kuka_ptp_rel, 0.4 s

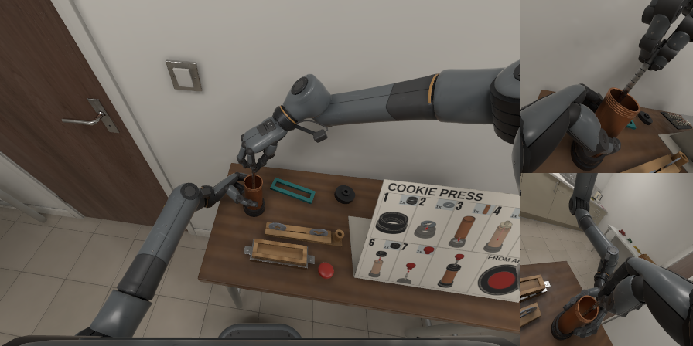R joints 90 46 -112 81 -14 50 75, 514 13 217, -4 16 -99, -36 92 17, 0, tips 17 39 123, 24 48 123, 6 57 123, -14 43 56. L joints 1 12 -15 96 72 -49 7, 516 13 81, -16 -89 -42, -98 18 -1, 45, tips 17 -11 123, 26 -71 124, 6 -74 125, -14 -43 56. Torso joints 801. Base. Head 0 53. Camera 124 0 699, 61 0 -79, 0 -100 0

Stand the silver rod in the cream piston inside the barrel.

R: PTP_REL {A1 0.16, A2 0.29, A3 0.03, A4 0.56, A5 -0.13, A6 -0.21, A7 0.21}
L: PTP_REL {A1 -0.02, A2 0.00, A3 -0.01, A4 0.06, A5 -0.05, A6 0.00, A7 0.05}
L: GRIP(30.0)
